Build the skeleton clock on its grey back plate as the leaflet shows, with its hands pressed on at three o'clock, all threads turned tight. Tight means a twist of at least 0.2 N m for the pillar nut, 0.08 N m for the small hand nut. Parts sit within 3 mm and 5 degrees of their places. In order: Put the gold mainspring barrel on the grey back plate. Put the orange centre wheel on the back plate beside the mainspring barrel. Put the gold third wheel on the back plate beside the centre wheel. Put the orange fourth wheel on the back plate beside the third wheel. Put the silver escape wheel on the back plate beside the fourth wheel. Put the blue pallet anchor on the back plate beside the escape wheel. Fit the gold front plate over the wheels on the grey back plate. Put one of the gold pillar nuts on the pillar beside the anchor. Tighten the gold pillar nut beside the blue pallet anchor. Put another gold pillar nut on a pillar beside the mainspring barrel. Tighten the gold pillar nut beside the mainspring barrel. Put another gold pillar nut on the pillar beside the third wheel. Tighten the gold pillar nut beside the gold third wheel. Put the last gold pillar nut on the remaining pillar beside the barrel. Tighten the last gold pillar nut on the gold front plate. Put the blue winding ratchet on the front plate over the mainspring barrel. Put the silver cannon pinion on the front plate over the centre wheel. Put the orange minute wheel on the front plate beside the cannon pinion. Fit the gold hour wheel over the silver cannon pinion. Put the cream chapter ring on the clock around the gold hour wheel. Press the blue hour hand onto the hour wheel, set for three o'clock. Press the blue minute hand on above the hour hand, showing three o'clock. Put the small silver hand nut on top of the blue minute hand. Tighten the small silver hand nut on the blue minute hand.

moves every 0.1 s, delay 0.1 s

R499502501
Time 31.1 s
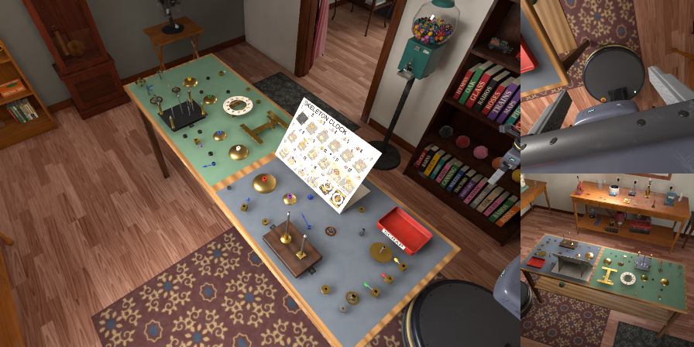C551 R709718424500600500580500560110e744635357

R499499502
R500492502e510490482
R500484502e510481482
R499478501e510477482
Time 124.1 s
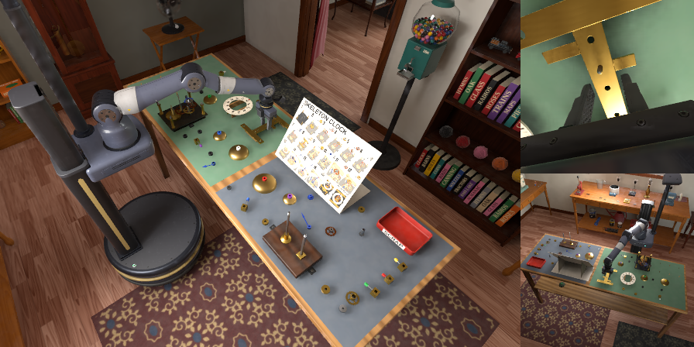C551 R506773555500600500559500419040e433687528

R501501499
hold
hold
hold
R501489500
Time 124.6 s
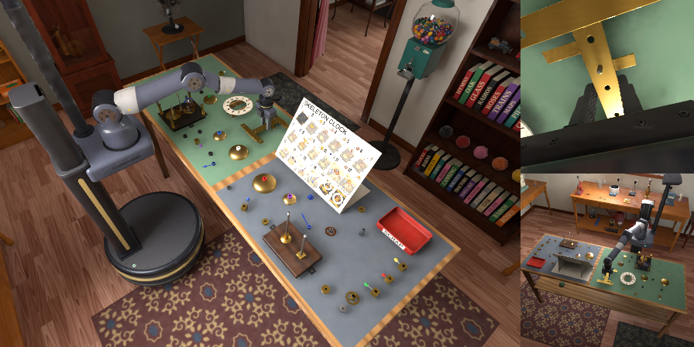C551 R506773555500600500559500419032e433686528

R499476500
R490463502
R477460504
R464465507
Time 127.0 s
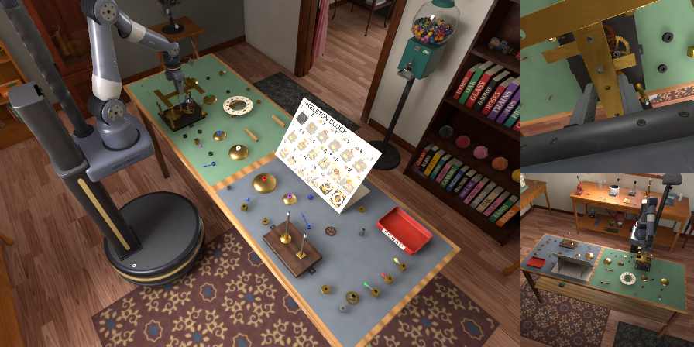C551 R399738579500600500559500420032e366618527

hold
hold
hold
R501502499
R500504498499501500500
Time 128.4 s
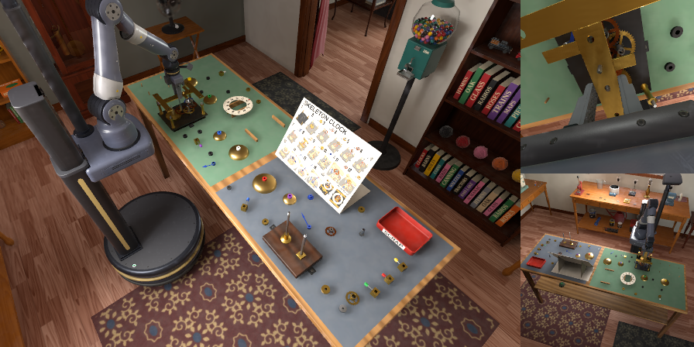C551 R397743579499600499559500419032e368619531

R501509499
R501517499
R501519499
R501516498
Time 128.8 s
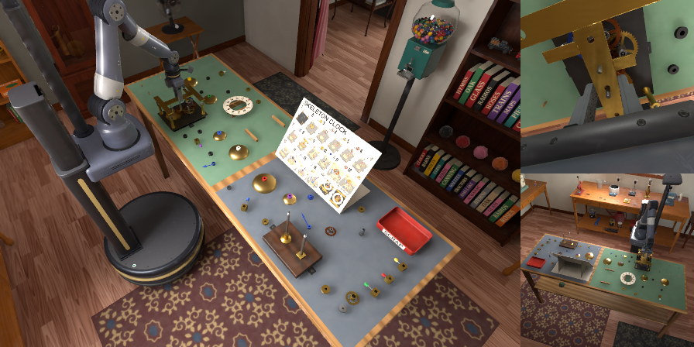C551 R397748579499600499559500419032e370621534

R501512498
R501508498
R501507499
R500507499
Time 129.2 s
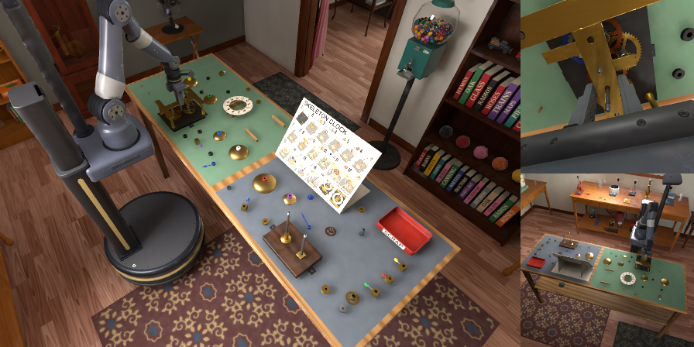C551 R397753579499600499559500419032e373623538

R500507499
R501506498
R501504498
hold
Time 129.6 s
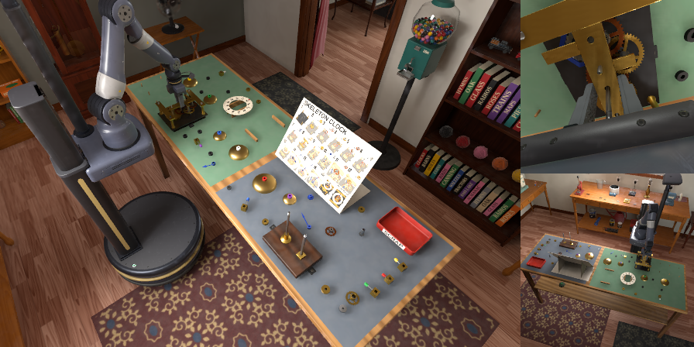C551 R397756579500600499559499419032e374625540

hold
R500505498500500501510
R500505498500500501508
hold
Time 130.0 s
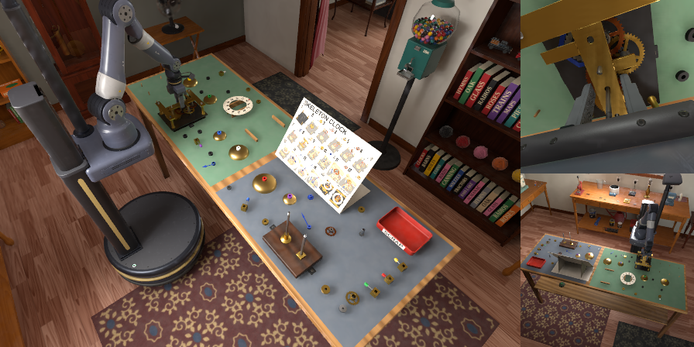C551 R397757579499600499559500419041e374625540

hold
R501494499
R501483499
R501470498500500500497
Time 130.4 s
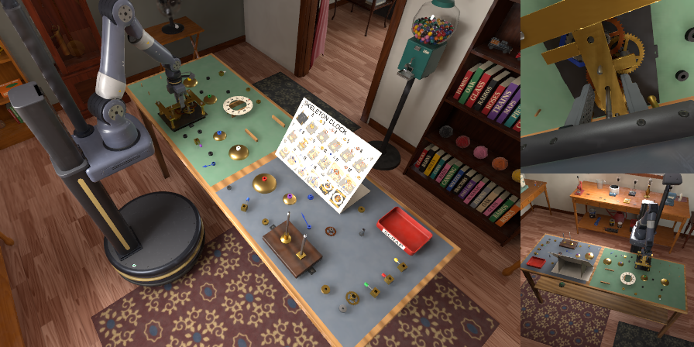C551 R397755579499600499559500419040e374625540

R501458498
R510459504501499500500
R526471515501498499500
R539489523
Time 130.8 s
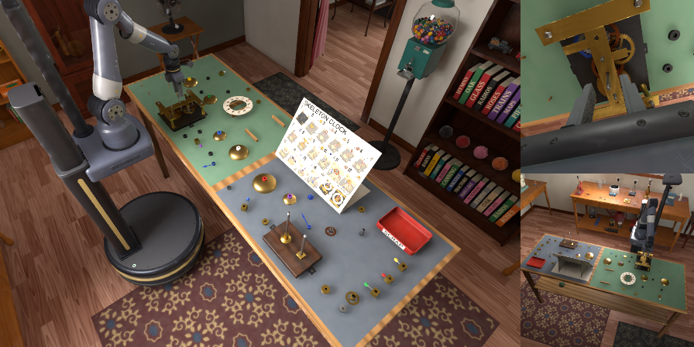C551 R400738581499600500560500420037e367619530

R545505527500498500500
R546514527501497499500
R546517527502496499500
R545516526502497499500
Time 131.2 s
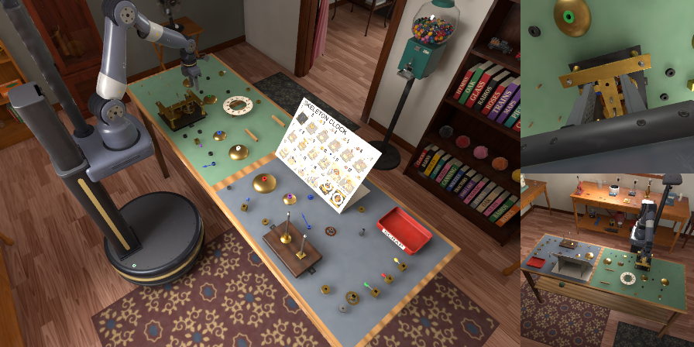C551 R418740593500600501562500422037e377625538

R545516527501497498500
R545516527501497498500
R545515527501497498500
R545515527502497499500
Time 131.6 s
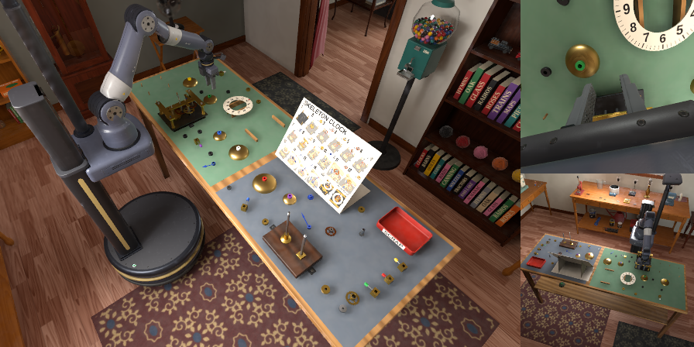C551 R438747605502600502566500425037e390637548

R545515527502497499500
R544515526501497498500
R543515526501497498500
R538513523
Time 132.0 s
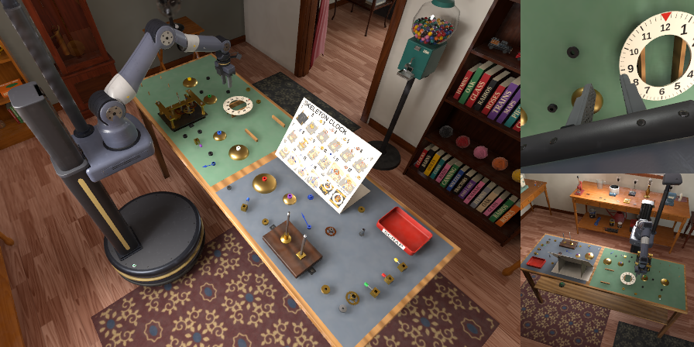C551 R457753617503600503569500428037e402655556

R531510518501498499500
R519506511
R508503504
R501501499501500499500
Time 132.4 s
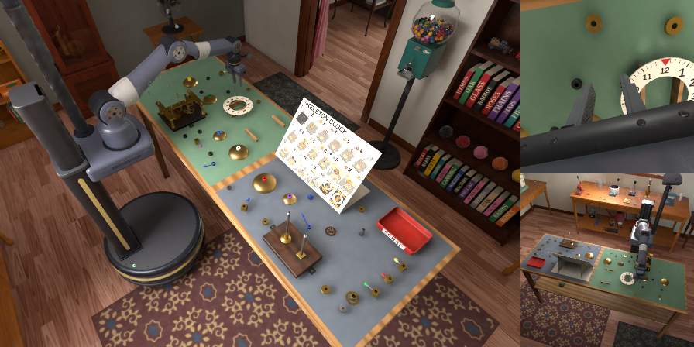C551 R468757624504600504571500430037e410673561

R500500498
hold
hold
hold
R498500498
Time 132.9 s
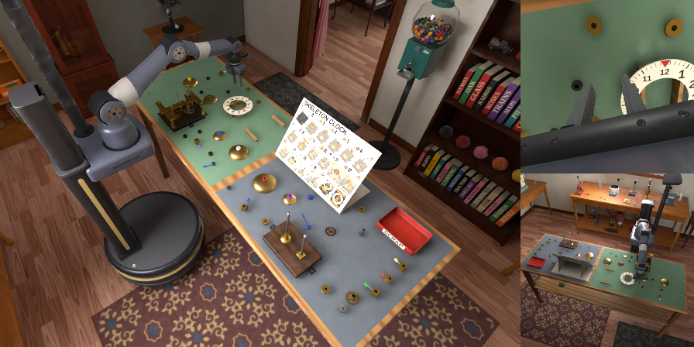C551 R469757624504600505571500430037e410673561

hold
hold
hold
B501500500
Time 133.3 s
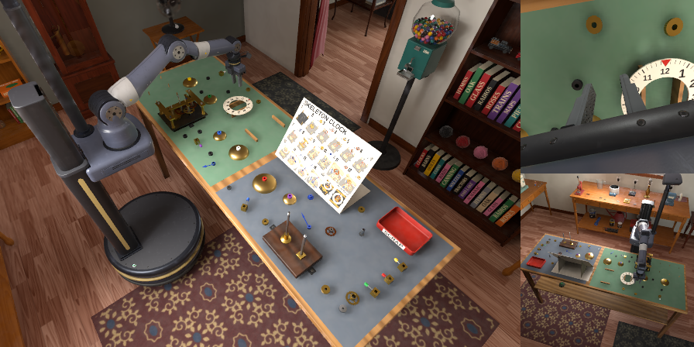C551 R468757624505600505571500430037e410673561

B510502500
B525504499
B538506499
B542507499
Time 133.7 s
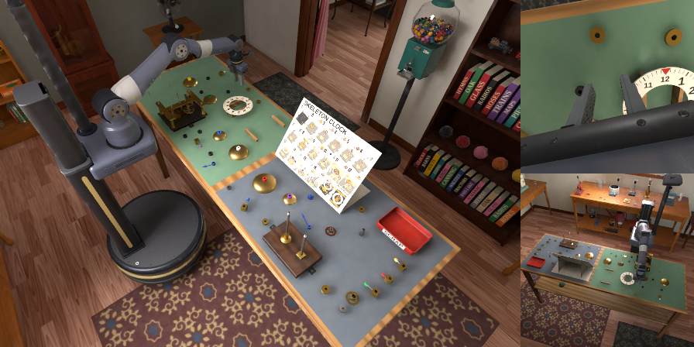C551 R473757628505600505571500429037e413673565

B536506499
B522503499
hold
hold
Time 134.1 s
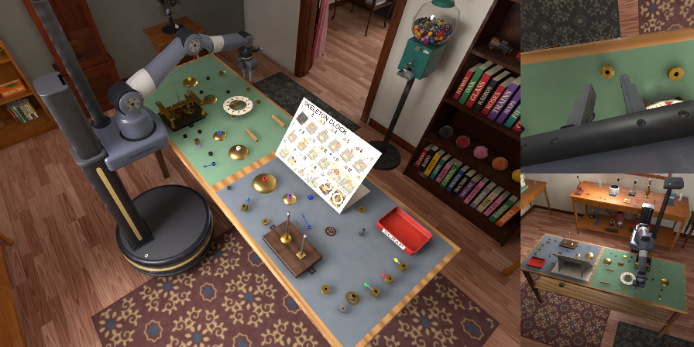C551 R483758638504600504571500429037e424673575

hold
hold
hold
hold
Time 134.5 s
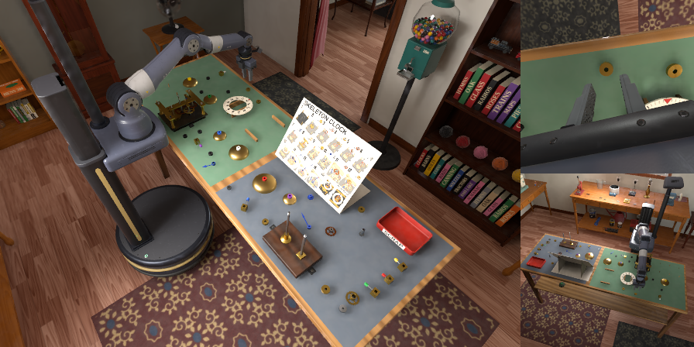C551 R482757637504600505571500429037e423673575

hold
R499511499
R499523499
R499532500
R500533500500501500500
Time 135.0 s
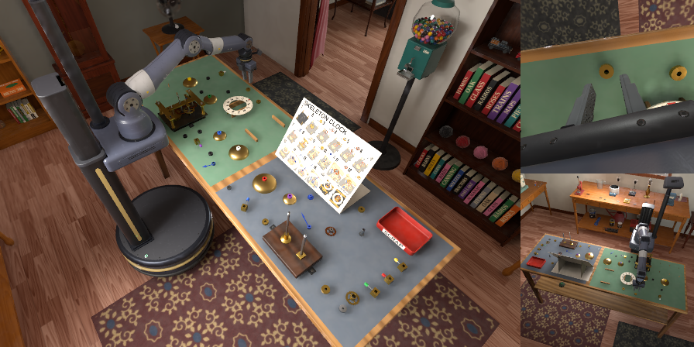C551 R482762637504600505571500429037e424675575

R499528500
R500519500
R499515499501500499500
R499513498
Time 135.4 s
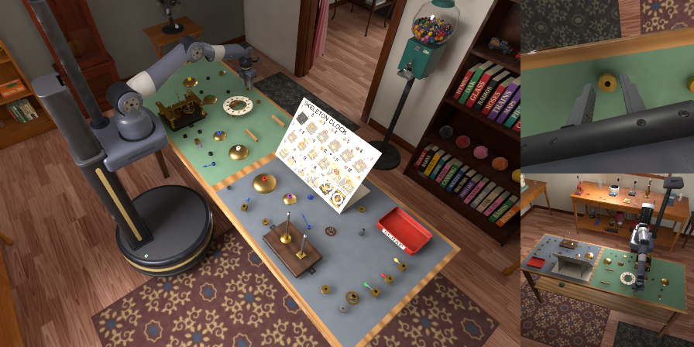C551 R482773638504600504570500429037e425683577

R499508498
hold
hold
R500500499500500500482
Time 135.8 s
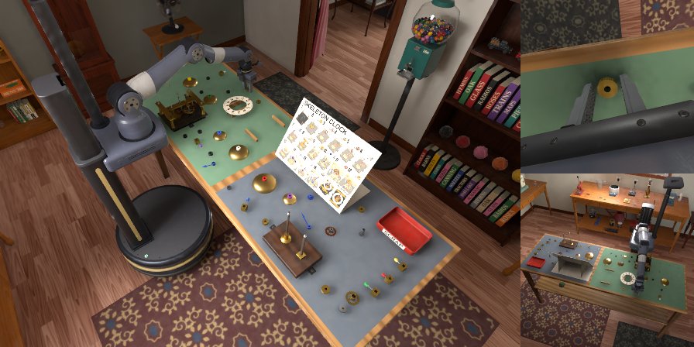C551 R482777638505600505570500429037e425684577

hold
R500501498
hold
hold
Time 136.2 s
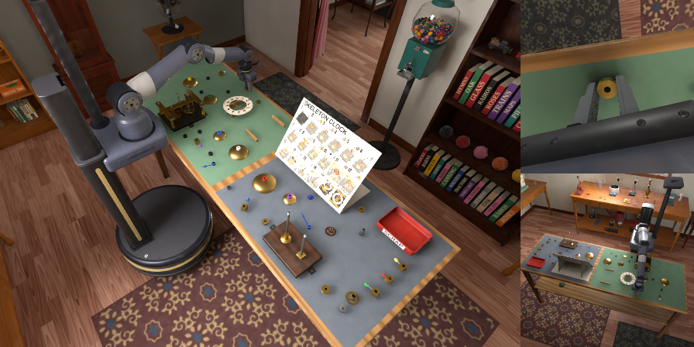C551 R482777638505600505570500429026e425684578

R500501498500500500492
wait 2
R499489498
R499476498
R498461498500499500500
R494456496500497501500
